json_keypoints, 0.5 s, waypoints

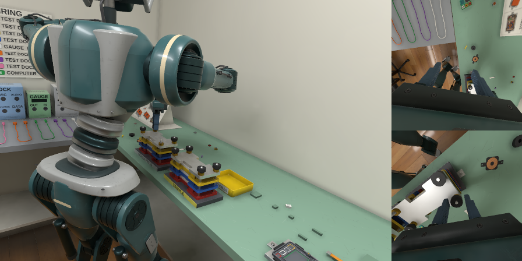R 383 46 943, 0 0 -100, 78 62 0, 36. L 400 308 1128, 1 1 -100, 64 -77 0, 72. Base. Camera -552 -512 1269, 89 35 -29, 39 -91 11
{"right": {"points": [382.6, 45.6, 1063.0, 360.5, 28.3, 942.9, 404.6, 63.6, 943.0]}, "left": {"points": [398.9, 307.8, 1247.6, 429.3, 272.8, 1127.7, 370.4, 344.1, 1127.6]}, "base": [0.0, 0.0, 0.000]}

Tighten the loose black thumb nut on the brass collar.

{"right": {"points": [382.8, 45.6, 1064.0, 387.2, 18.1, 943.9, 378.0, 73.8, 944.1]}, "base": [0.0, -0.1, 0.000]}
